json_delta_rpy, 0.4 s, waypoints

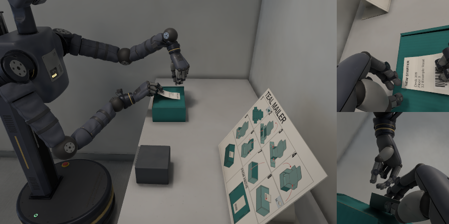R 573 92 855, 86 36 -36, 38 1 93, 0, tips 15 41 124, 23 53 125, 6 54 124, -10 43 56, -22 41 51. L 653 137 891, -9 11 -99, -58 80 14, 11, tips 15 -34 124, 24 -60 125, 6 -60 125, -10 -40 66, -21 -39 60. Base. Camera 664 -998 1380, -4 86 -51, 100 4 -1

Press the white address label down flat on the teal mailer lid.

{"right": {"position": {"x": -0.1, "y": 0.2, "z": -0.6}, "thumb": {"thumb_x": 0.3, "thumb_y": 4.2, "thumb_z": -1.2}, "index": {"index_x": -0.4, "index_y": -3.2, "index_z": -1.3}, "middle": {"middle_x": -0.1, "middle_y": -2.2, "middle_z": -1.1}, "ring": {"ring_x": -0.2, "ring_y": 0.2, "ring_z": 0.0}, "little": {"little_x": 0.8, "little_y": -0.8, "little_z": 0.6}}, "left": {"position": {"x": 2.9, "y": -8.6, "z": -9.3}, "thumb": {"thumb_x": 0.0, "thumb_y": 0.1, "thumb_z": 0.0}, "index": {"index_x": 0.1, "index_y": -0.2, "index_z": 0.0}, "middle": {"middle_x": 0.0, "middle_y": -0.2, "middle_z": 0.1}, "ring": {"ring_x": 0.0, "ring_y": 0.0, "ring_z": 0.1}, "little": {"little_x": 0.2, "little_y": 0.0, "little_z": 0.1}}}
